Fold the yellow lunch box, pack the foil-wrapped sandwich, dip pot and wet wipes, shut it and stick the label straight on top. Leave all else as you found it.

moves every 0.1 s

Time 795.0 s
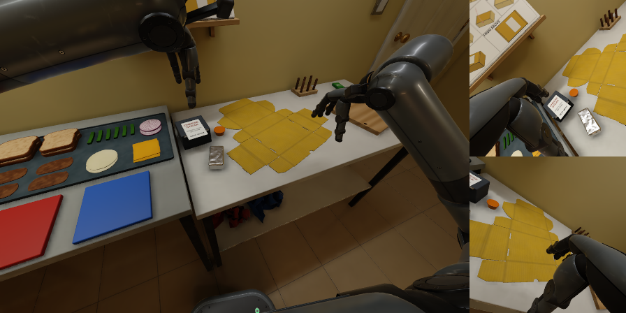C546 R567571354500600500484500599096t517487622i529606624m506607625r482607621e616578272 L475543345500600499515499401096t517513622i529394623m506393625r482393621e400522283

hold
R500498500 L500498500
R500494500e500495500 L500494500e500495500
R500489500e500489499 L500489500e500489500
R500484499e500484499 L500484499e499484500
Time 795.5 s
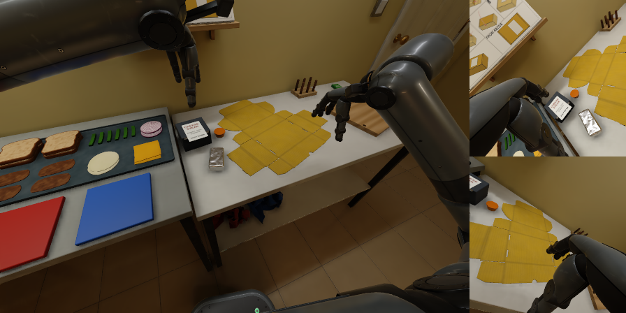C546 R567571354500600500484500599096t517487622i529606624m506607625r482607621e616579272 L475542345500600499515499401096t517513622i529394623m506393625r482393621e400523283

R500480499e500480500 L500480499e500480500
R500476500e500477502 L500476500e501478500
R500475500e500477502 L500475500e501478500
R500476500e500478502 L500477500e501478500
R500479500e500480500 L500480500e500480500
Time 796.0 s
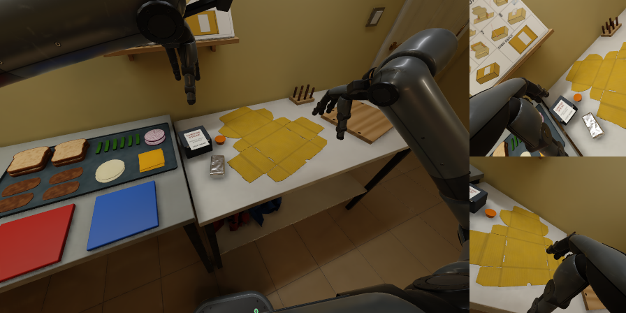C546 R567569354500600500484500599096t517487622i529606624m506607625r482607621e616578272 L475541346500600499515499401096t517513622i529394623m506393625r482393621e400522283

R500481500e500481499 L500481500e500481500
R500481500e500480500 L500480499e500480500
R500481500e500481500 L500480499e500480500
R500480500e500480500 L500480500e500480500
R499480499e500480500 L500481500e500480500
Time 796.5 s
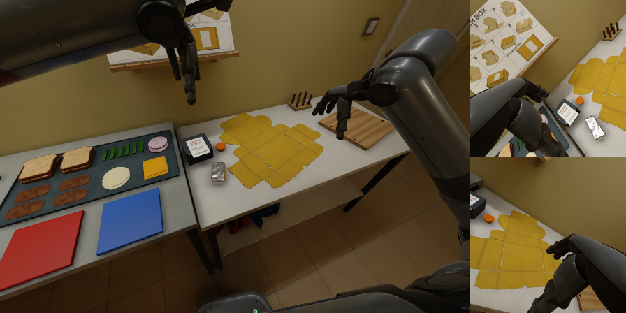C546 R567569354500600500484500599096t517487622i529606624m506607625r482607621e616578272 L475541345500600499515499401096t517513622i529394623m506393625r482393621e400523283

R500480500e500480500 L500480500e500480500
R500480500e500480500 L500479500e500480500
R500481500e500481499 L500481500e500481500
R500481500e500481499 L500481500e499481500
R500480500e500480500 L500480500e500480500
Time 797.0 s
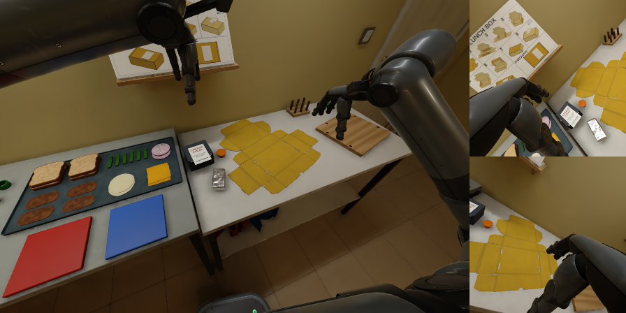C546 R567570354500600500484500599096t517487622i529606624m506607625r482607621e616578272 L475541346500600499515499401096t517513622i529394623m506393625r482393621e400523283

R500479499e500480500 L500480499e500480500
R500480499e500480500 L500480499e499480500
R500480500e500480500 L500480500e500479500
R499480500e500480500 L499481500e500480500
R500483500e500481499 L499483500e499481500
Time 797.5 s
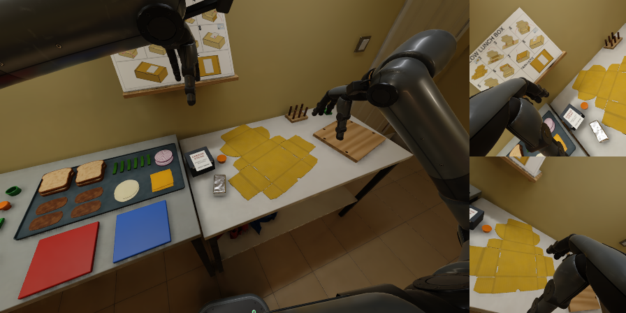C546 R567570354500600500484500599096t517487622i529606624m506607625r482607621e616578272 L475541345500600499515499401096t517513622i529394623m506393625r482393621e400523283

R500488500e500485497 L500487500e499484500
R500493500e500492498 L500493500e499491500
hold
R500500500
hold
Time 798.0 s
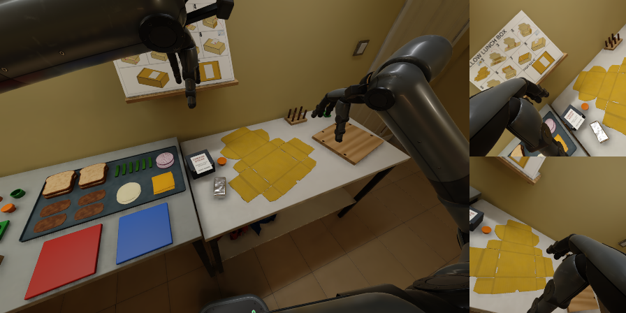C546 R567571354500600500484500599096t517487622i529606624m506607625r482607621e616578271 L475543345500600499515499401096t517513622i529394623m506393625r482393621e399522283

hold
hold
B500500499
B501500495
B503500488
B504500481
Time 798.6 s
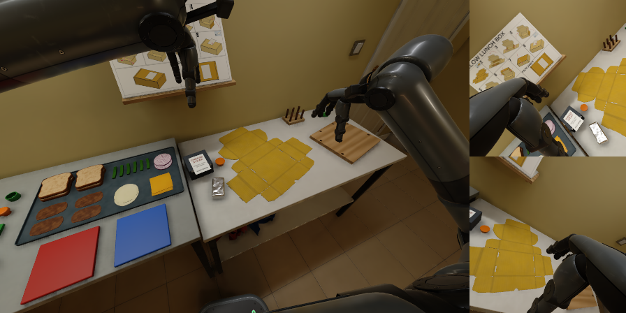C546 R567571354500600500484500599096t517487622i529606623m506607625r482607621e615578272 L475542346500600499515499401096t517513622i529394623m506393625r482393621e399522283

B505500474
L502500500 B506500469
B508500463
R501500499 B509500458
R501500500 B510500452
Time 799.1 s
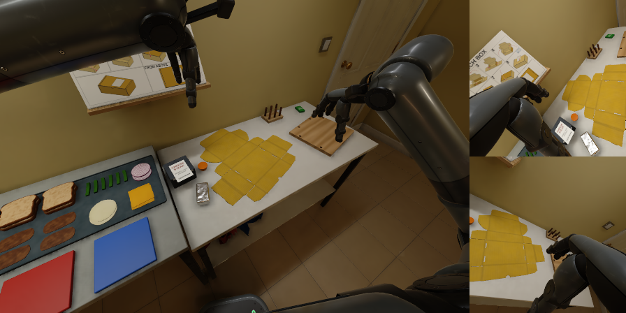C546 R568571354500600500484500599096t517487622i529606623m506607625r482607621e615578273 L475543345500600499515499401096t517513622i529394623m506393625r482393621e399522281

L501500501 B511499448
B512499443
B513499438
R501499499 B514499434
B515499430
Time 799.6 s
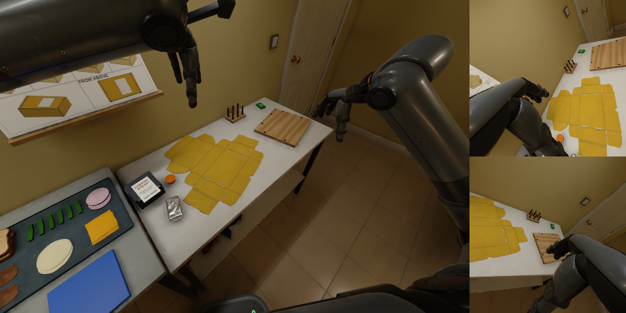C546 R568571354500600500484500599096t517487622i529606623m506607625r482607621e614578274 L476543346500600499515499401096t517513622i529394623m506393625r482393621e398522280

B516499426
B516499424
L501500500 B517499421
B517499419
R501500499 B518498416
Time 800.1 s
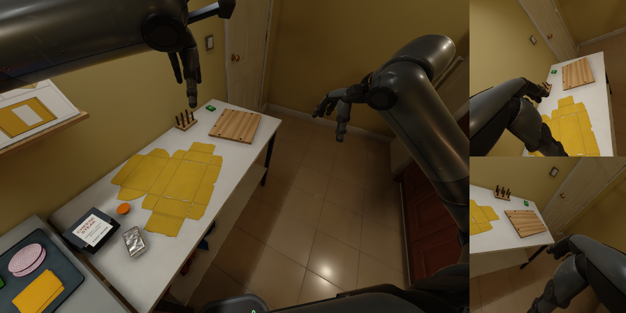C546 R568571353500600500484500599096t517487622i529606623m506607625r482607621e614578274 L476543346500600499515499401096t517513622i529394623m506393625r482393621e398522279

B518498416
B518498416
B518498418
B518498417
B517498418
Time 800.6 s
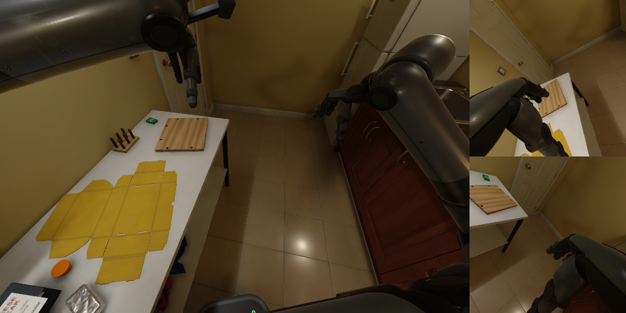C546 R568571353500600500484500599096t517487622i529606623m506607625r482607621e614578274 L476543346500600499515499401096t517513622i529394623m506393625r482393621e398522279

B517498419
B517498421
B517498423
B516498427
B515498430
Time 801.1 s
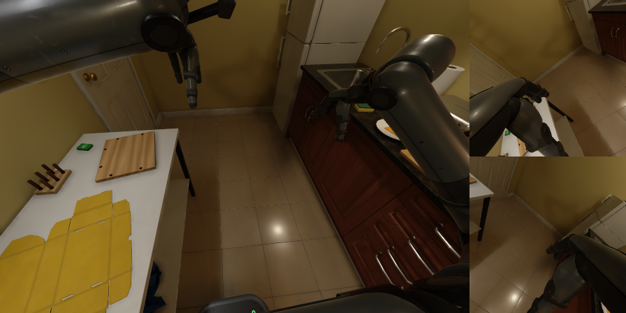C546 R568571353500600500484500599096t517487622i529606623m506607625r482607621e614578273 L476543346500600499515499401096t517513622i529394623m506393625r482393621e398522280

B514499434
R499499499 B513499436
B513499440
B512499445
B511499449
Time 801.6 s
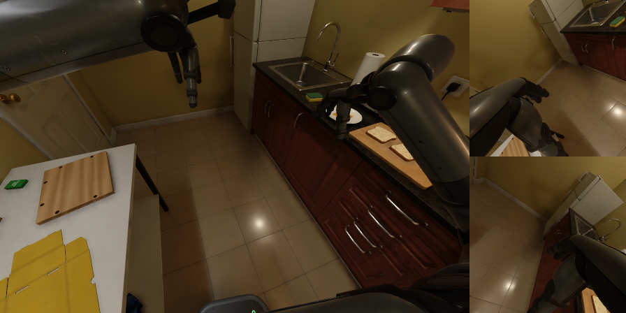C546 R568571353500600500484500599096t517487622i529606623m506607625r482607621e614578273 L476543346500600499515499401096t517513622i529394623m506393625r482393621e399522281

B509499455
L499499499 B508499460
R499499499 L499499498 B507499466
B506499472
R499500500 B504499478
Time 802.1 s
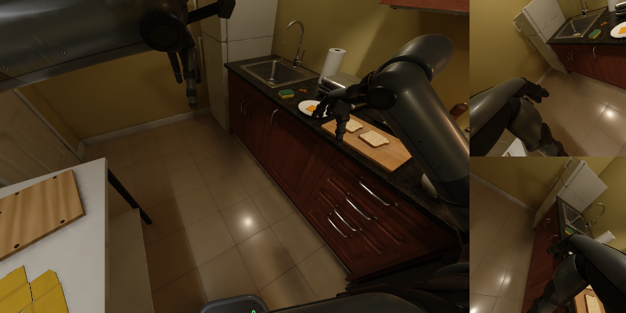C546 R568571354500600500484500599096t517487622i529606623m506607625r482607621e615578272 L476543345500600499515499401096t517513622i529394623m506393625r482393621e399522283

L498500500 B503499484
R498500500 B502499490
hold
L499500499 B503499504
R500499499 B509499514
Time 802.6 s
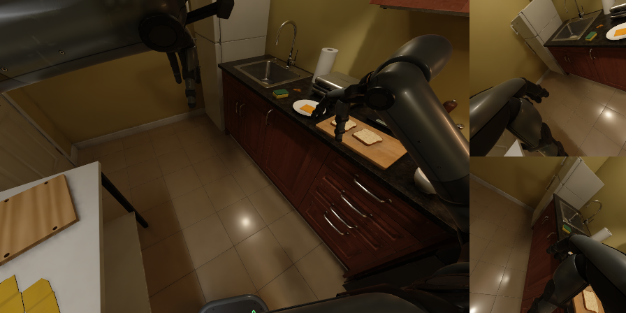C546 R567571354500600501484499599096t517487622i529606623m506607625r482607621e616578272 L475542345500600499515499401096t517513622i529394623m506393625r482393621e400522284

B517499526
R498502504 B523500539
R497502505 L497502505 B529501551
B534502561
R497499501 B539502567
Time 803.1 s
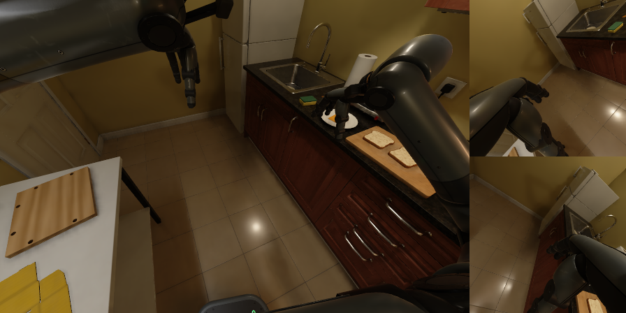C546 R567571354500600500484500599096t517487622i529606623m506607625r482607621e617578267 L475543345499600499515499401096t517513622i529394623m506393625r482393621e401522283

L497500500 B544503573
B548504579
R498501502 B550505582
L498501501 B553505584
R497500501 B554506584
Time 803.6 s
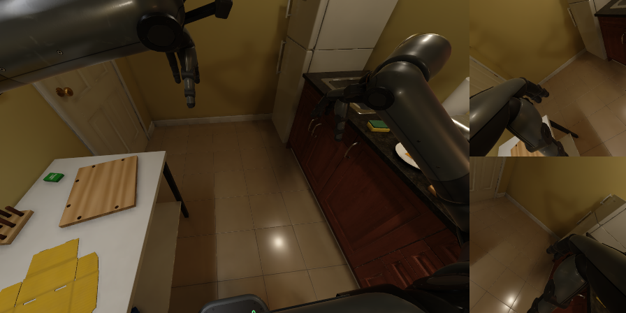C546 R567571354500600500484500599096t517487622i529606623m506607625r482607621e617578265 L475543345500600499515499401096t517513622i529394623m506393625r482393621e401522283

B555506583
B556506583
B554506578
B552506575
B550505570
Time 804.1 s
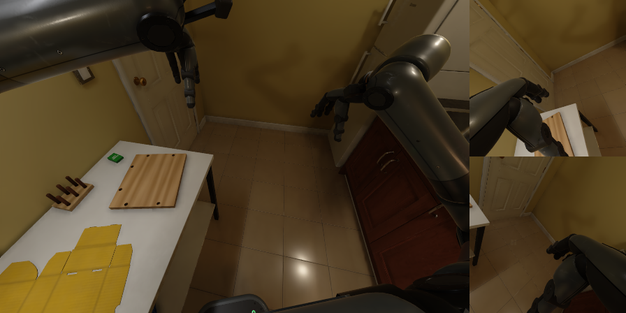C546 R567571354500600500484500599096t517487622i529606623m506607625r482607621e617578266 L475543345500600499515499401096t517513622i529394623m506393625r482393621e401522283

B546504563
B542504556
R501498497 B537504551
B532503543
R501499497 L501499497 B527503534
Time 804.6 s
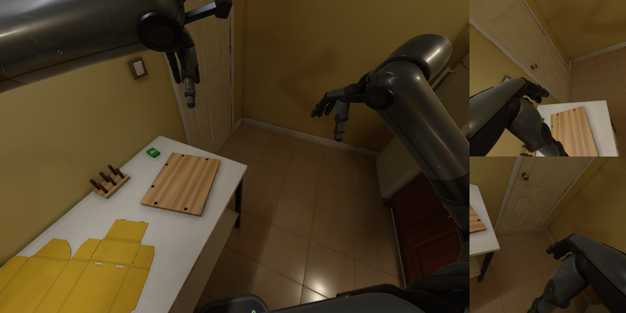C546 R567571354500600500484500599096t517487622i529606623m506607625r482607621e617578268 L475543345500600499515499401096t517513622i529394623m506393625r482393621e401522283

B521502526
L502499498 B514502517
R502499497 B507502507
L503498497 B502502503
B499502507
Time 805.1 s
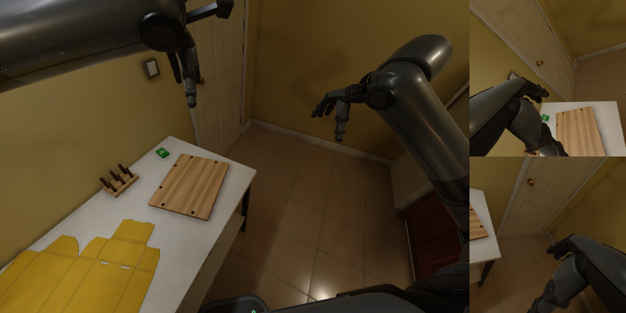C546 R567571354500600500484500599096t517487622i529606623m506607625r482607621e616578272 L475543345500600499515499401096t517513622i529394623m506393625r482393621e400522283

B499502517
B500502528
R497500502 L496501501 B501502536
B501502541
R498500501 L498500500 B500502547
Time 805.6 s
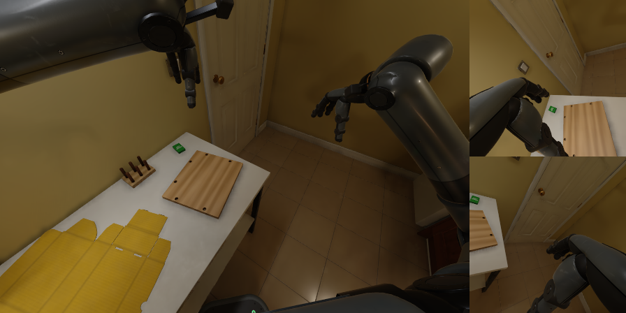C546 R567571354500600500484500599096t517487622i529606623m506607625r482607621e617578269 L475543345500600499515499401096t517513622i529394623m506393625r482393621e401522285

B500502553
B500502559
B500502565
R498500501 B500502570
L497500501 B500502573
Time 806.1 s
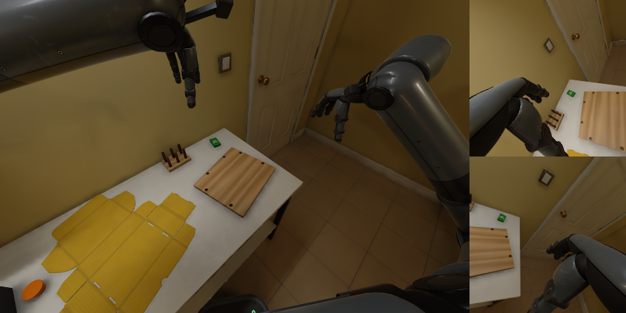C546 R567571354500600500484500599096t517487622i529606623m506607625r482607621e617578268 L475543345500600499515499401096t517513622i529394623m506393625r482393621e401522286

L498500500 B499502576
B499502578
R500499498 B499502582
B499502583
B498503581
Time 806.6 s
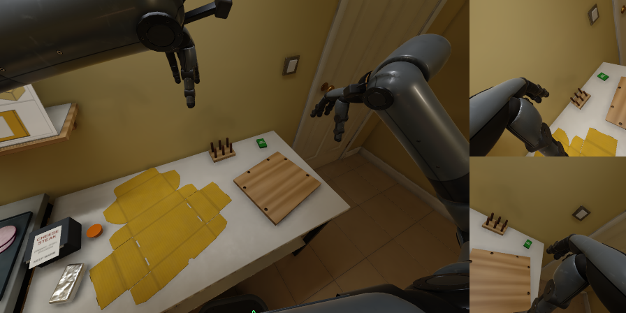C546 R567571354500600500484500599096t517487622i529606623m506607625r482607621e617578268 L475543345500600499515499401096t517513622i529394623m506393625r482393621e401522286

B498503580
B498503579
B498503578
B499503573
B499503569
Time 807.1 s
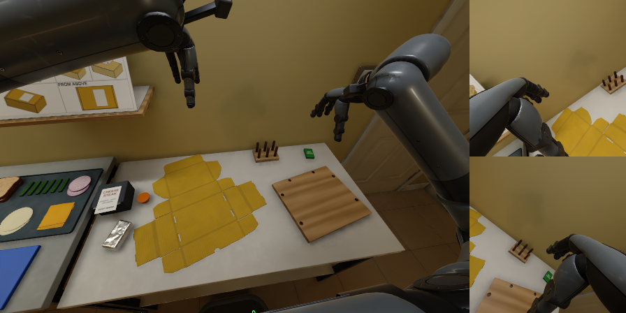C546 R567571354500600500484500599096t517487622i529606623m506607625r482607621e617578269 L475543345500600499515499401096t517513622i529394623m506393625r482393621e401522286

B499503563
B499503558
B499503553
R501500499 B499504546
R501500499 L501500499 B499504539
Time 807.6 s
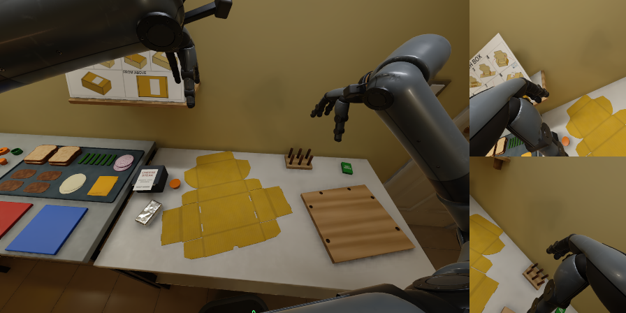C546 R567571354500600500484500599096t517487622i529606623m506607625r482607621e616578270 L475543345500600499515499401096t517513622i529394623m506393625r482393621e400522285

L501500500 B500504531
B500504523
R502500500 B500504514
L502500500 B500504506
R502500499
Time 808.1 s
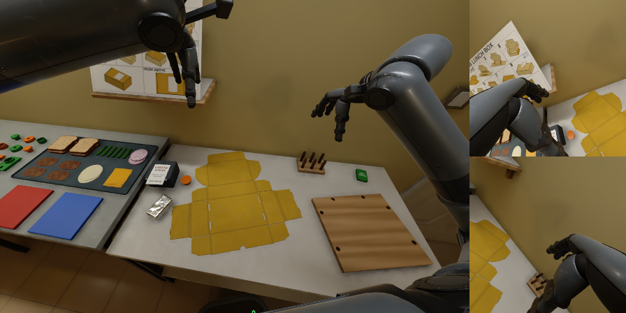C546 R567571354500600500484500599096t517487622i529606623m506607625r482607621e616578272 L475543345500600499515499401096t517513622i529394623m506393625r482393621e400522283

hold
hold
hold
B500500500
Lm500504500
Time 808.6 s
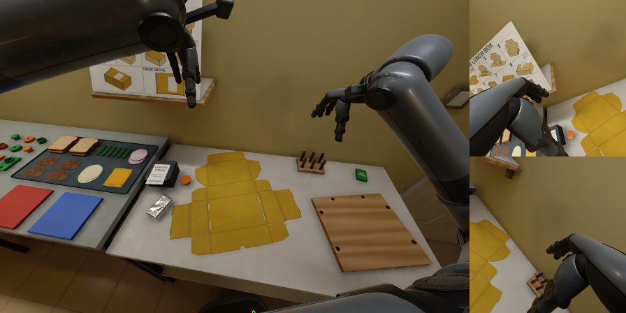C546 R567571354500600500484500599096t517487622i529606623m506607625r482607621e616578272 L475543345500600499515499401096t517513622i529394623m506393625r482393621e400522283

Lm500524498r501516502
Lm500550481r504543493
Li500501500m500554457r505561466
Lm500534458r503546449
Lm500512475r501521459
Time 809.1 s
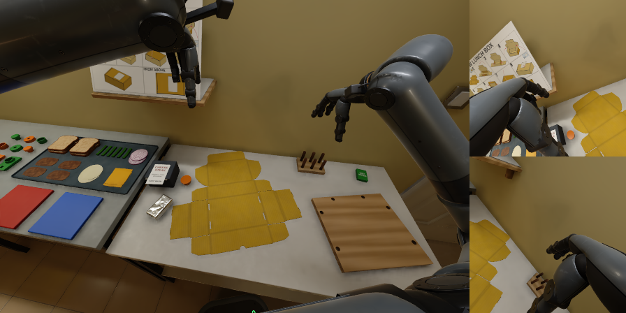C546 R567571354500600500484500599096t517487622i529606623m506607625r482607621e616578271 L475543345500600499515499401071t517513622i529395624m506454582r487459580e400522283

hold
Lm500501495r500501493
Lr500500495
Rm500496500
Rm500476498r501485501
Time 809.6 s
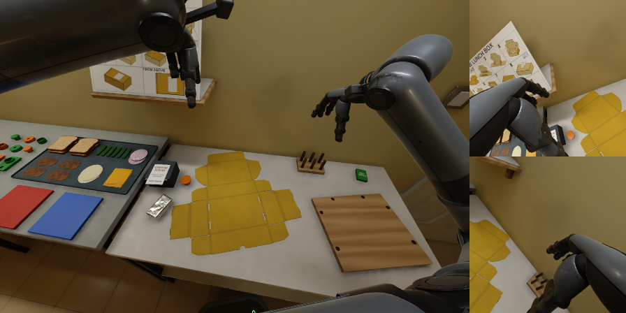C546 R567571354500600500484500599096t517487622i529606623m506604625r482606621e616578272 L475543345500600499515499401071t517513622i529395624m506456575r487460567e399522283

Rm500450481r504457493
Ri500499500m500445457r505439466
Rm500466458r503453449
Rm500488475r501479459
Rm500497492
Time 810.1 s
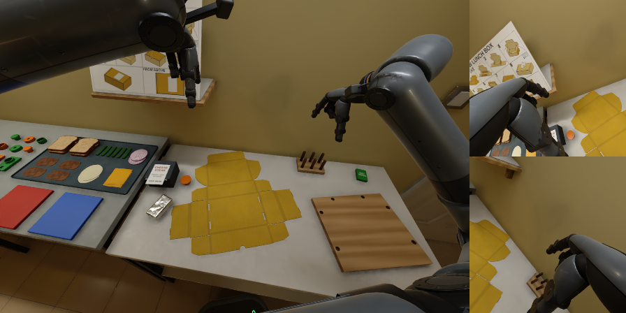C546 R567571354500600500484500599071t517487622i529605624m506544580r487540572e616578272 L475543345500600499515499401071t517513622i529395624m506456575r487460566e399522283

Rm500499495r500499493
R500500500500499500500t500501500i499496501r500500496 L500501500t500498500i500504501
R504507508501489501500t500507502i499488502 L496519501501507499500t500493502i499512502
R508516517502477503500t500512502i499484499m500500499 L491543503502515499500t500488502i499516499
R508522522502471504500t500514501i499487496 L488555504502519499500t500487501i499513496
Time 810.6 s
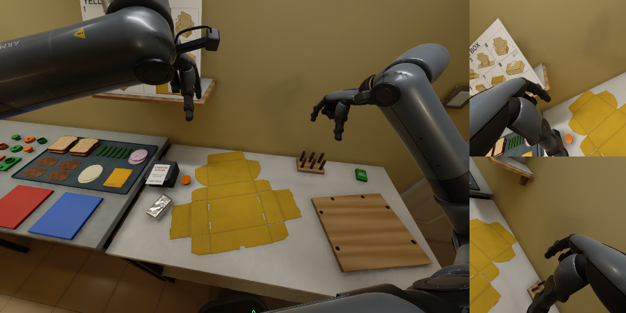C546 R569576359497600502462498592055t517495624i528590624m506544575r487540567e614581271 L473555347501600501500501400055t517505624i528410624m506456575r487460566e394528281

R506525522503469504500i499489489 L488557505502521498500i499511489
R504527519503469504500i499489486 L488557505503521498500i499512486e476528477
R502529517503469504500t500503495i499489489 L489556503503520498500t500496495i499511489e481524478
R501531514503469504500t500508490i499490495 L490555503502520498500t500492490i499510495e483525480
R500533511503470503500t500511485i499495499 L489556504502520498500t500488485i500504499e486523482
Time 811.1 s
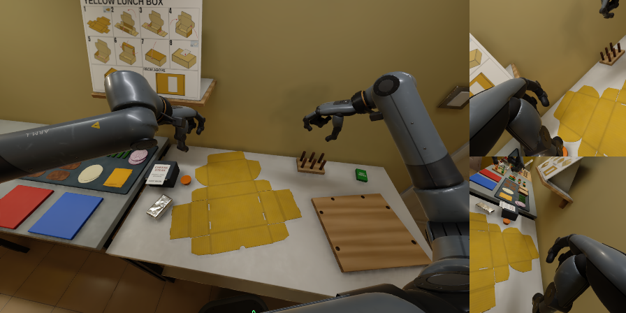C546 R571592368488599502417489555032t517510617i526572609m506544575r487540567e609585276 L467586349505600504462506408032t517491617i526428609m506456575r487460566e383544270

R497536509503476502500t500510488i500495500 L488556505503519498500t500490488i500504500
R495539507502482502500t500509493 L488557504503520498500t500491493
R492541506502486502500t500505499 L488556504502520497500t500495499
R488544504502487501500t500505499i499494498m500500498r500500498 L488556504502520498500t500496499i499507498m500500498r500500499
R485546503501487501500t500502500i500500499m500500499r500500499 L489555504503520498500i500501500m500500499r500500501
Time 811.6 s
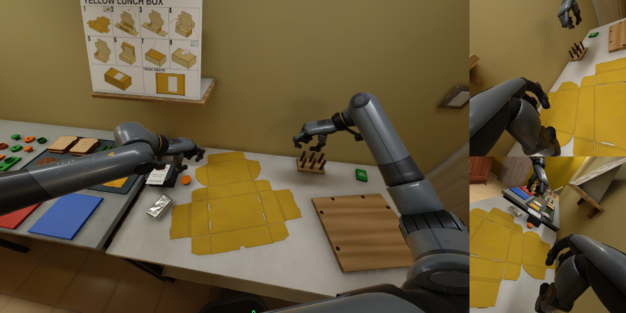C546 R566614372484599501404484525018t517521608i526566608m506544574r487540566e603590282 L461617351511599505431512429018t517479608i526434608m506456574r487460566e380554265

R481550502501486501500i500501500 L489556504503520498500t500497499r500500501
R477553502501486501500t500501500i500503501m500500501r500500501 L488556505503520499500m500500501
R474556501502487502500t500502500 L488557505503520499500t500498500
R471559499502487502500 L488556505503520499500
R469561497501487501500 L489556504503521499500
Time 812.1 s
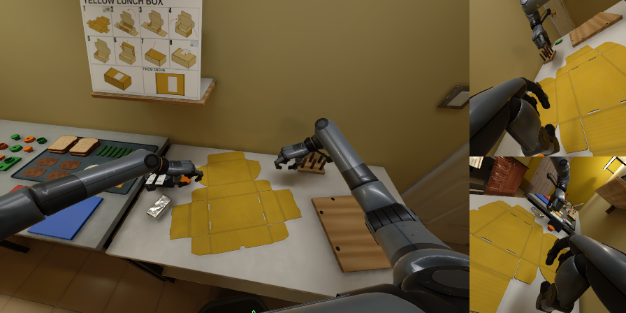C546 R552645372480598498402480499017t517523608i526569609m506544575r487540567e590596288 L455648353517598505410517460016t518476607i526431609m506456575r487460567e386569270

R467562496501487501500 L489555504503521498500
R466563494502487501500 L489554504502520499500
R476543495502491501500 L492537503502513499500e528521515
R491516498501496500500 L496514501501505500500
L498500500
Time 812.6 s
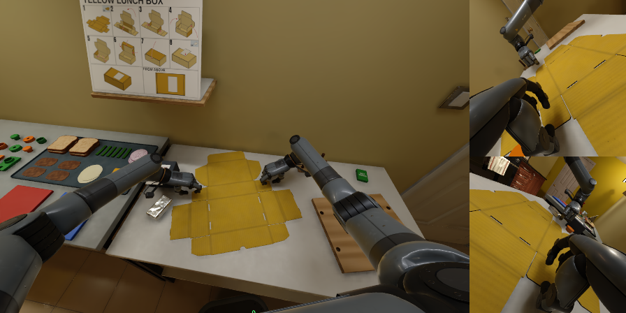C546 R540667370479598496404479483017t517523608i526569609m506544575r487540567e575598296 L452667354521598503404521483016t518476607i526431609m506456575r487460567e400585276

hold
hold
hold
R500501502
L498500501
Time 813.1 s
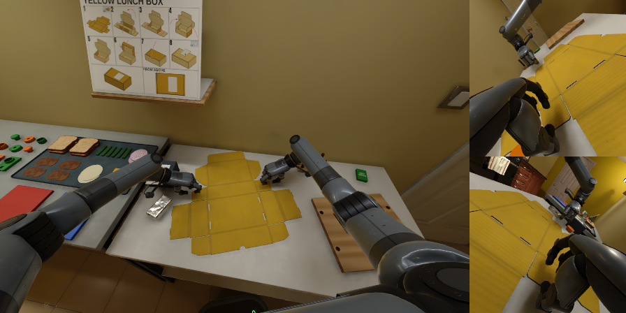C546 R540667371480598497404479483017t517523608i526569609m506544575r487540567e575598296 L451667355520598503404521483016t518476607i526431609m506456575r487460567e400584276

hold
R500499500 L500500500
hold
hold
Le500504498
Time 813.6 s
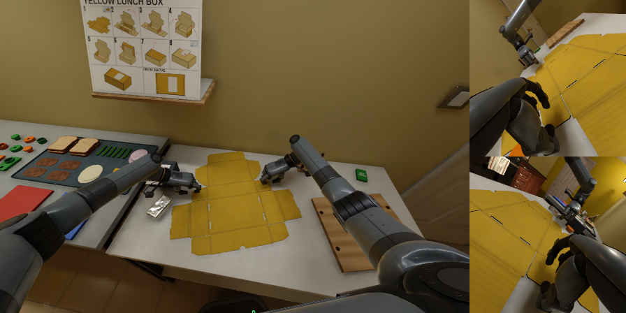C546 R540667371480598497404479483017t517523608i526569609m506544575r487540567e575598297 L451667355520598503404521483016t518476607i526431609m506456575r487460567e400584276

Le503512493
L501499499e506519489
Le509522488
Le511522489
Le513522490
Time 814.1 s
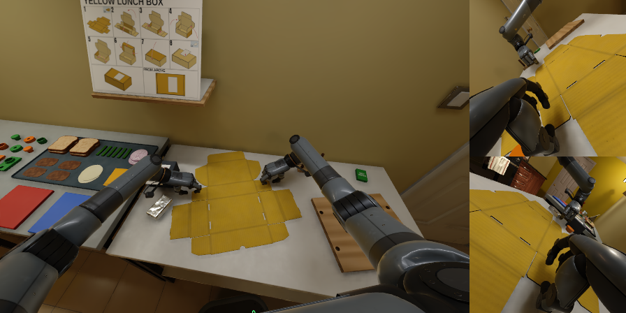C546 R540667371480598497404479483017t517523608i526569609m506544575r487540567e575598297 L451667355521598503404521483016t518476607i526431609m506456575r487460567e404594271

Le516521491
Le518520492
Le520519494
Le518515496
L500501500
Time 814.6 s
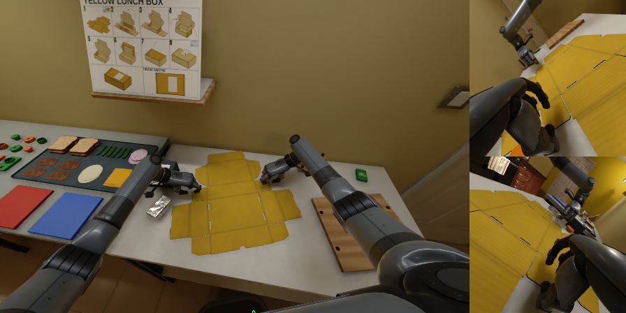C546 R540667371479598497404479483017t517523608i526569609m506544575r487540567e575598297 L451667355521598503404521483016t518476607i526431609m506456575r487460567e413604268

hold
R500500500
hold
hold
R498507499 L503507498
R497514499 L505515497
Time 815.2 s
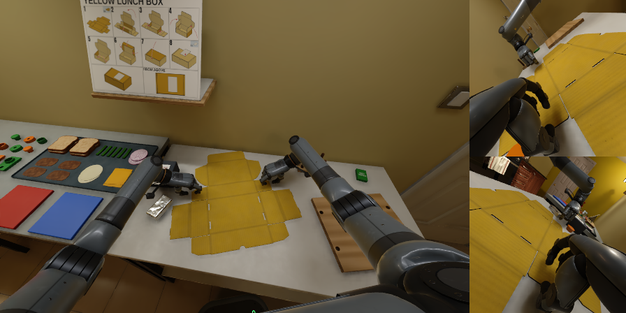C546 R540669371479598497404479483017t517523608i526569609m506544575r487540567e574598297 L452669355520598503404521483016t518476607i526431609m506456575r487460567e414605268

R497513499 L504514498
R499508500 L501508500
L501504500
R500503499
hold
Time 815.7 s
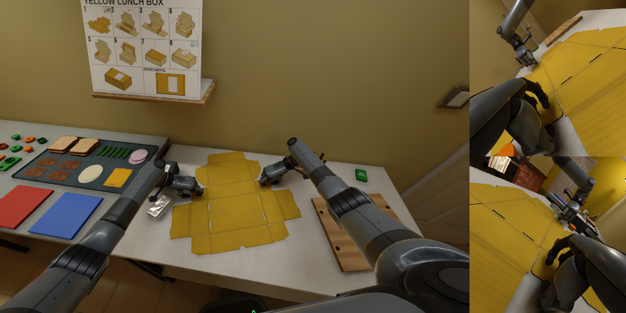C546 R539671372480598497404480483016t518524607i526569609m506544575r487540567e571597299 L453673354520598504404521483016t518476607i526431609m506456575r487460567e416605268

hold
Rt499499501
hold
L500500500
Rt499498501
L500500500
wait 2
R500504499t498498502 L501502501
R500506499 L501503501
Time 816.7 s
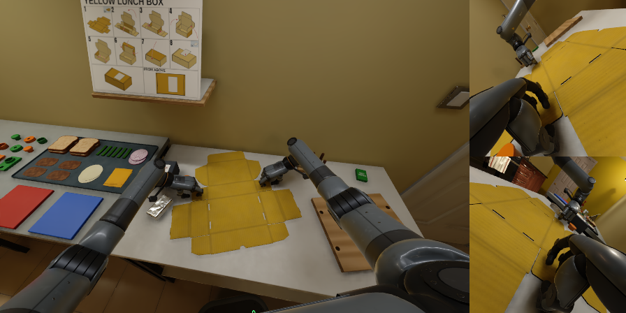C546 R539671372480598497404480483016t518524607i526569609m506544575r487540567e572597299 L453673354520598504404521483016t518476607i526431609m506456575r487460567e416605268

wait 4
Rt498497503
L500502501
L500502502
Rt498496502
Lt499501501
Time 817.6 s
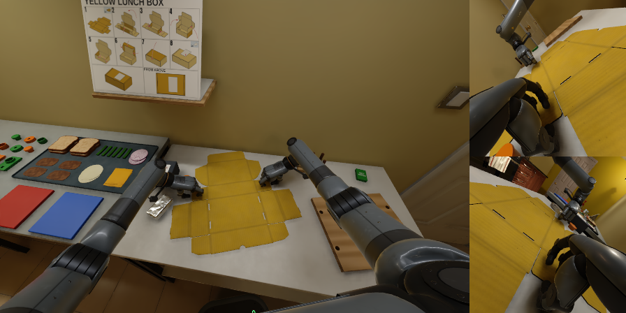C546 R539671372480598497403480483016t517524607i526569609m506544575r487540567e571597300 L453673355520598504404521483016t518476607i526431609m506456575r487460567e416605269

Rt498496503
R499506500 L501502501
R497505499t498496503 L503502502
R494504499 L506502502
R493504498 L507502503
R492503498 L506502502
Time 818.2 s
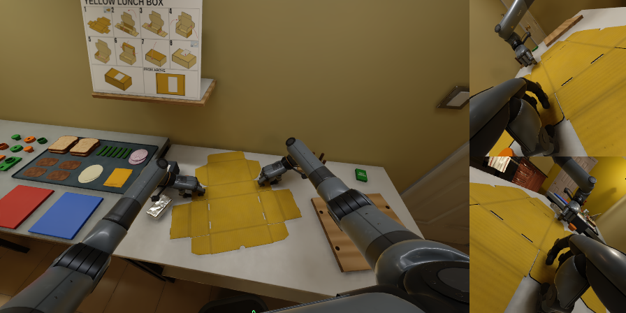C546 R538671371481598497403481483019t516521609i526569609m506544575r487540567e572598299 L454673355520598504404520483017t517477608i526431609m506456575r487460567e417605269

Rt499499501 L505502501
Rt500501500
Rt500502499
Rt500503499
R496504499t500504499 Lt500498500
R495501498t500505499 L503500501500501499500t500498499
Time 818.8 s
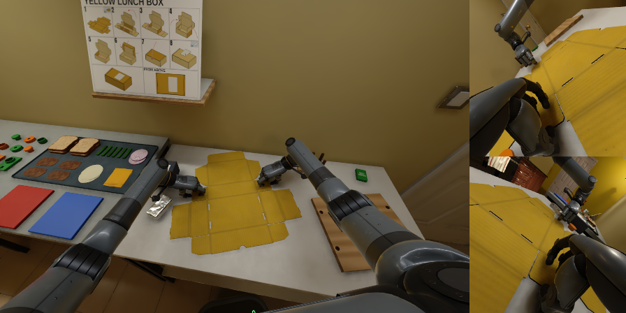C546 R537670371481598497403480484020t516519609i526569609m506544575r487540567e572598298 L455673355520598504403520483018t517478608i526431609m506456575r487460567e417606269

R496498496499501501500t500506499 L504497500500502499500
R497497489499503501500t501507498 L504496496500503499500
R499497480500503502500t501508497 L505497490500504499500t501496499
R500497472500503502500t502508497 L506497485500504499500t501496498
R501497468500504501500t502508497 L507497484500504500500t501495498
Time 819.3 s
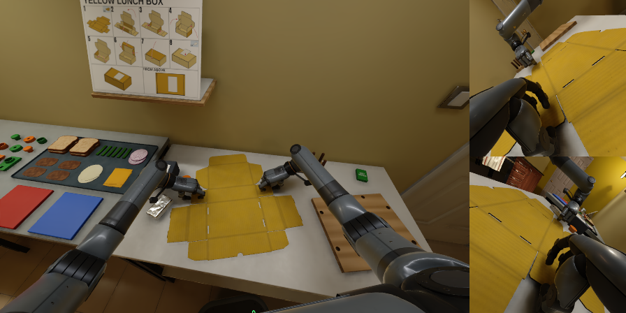C546 R538669362480598498403480489019t516520608i526569609m506544575r487540567e580605286 L455671350520598502403520489019t517479609i526431609m506456575r487460567e415607266

R500498468500504501500 L507499484500504500500
R500499469500504501500 L507499485500504499500t500494498
R499499469500504501500 L507499485500505499500t500494497
R499499470499503501500t501507499 L507499486500505499500t500493497
R498498476499503501500 L507498488500504499500
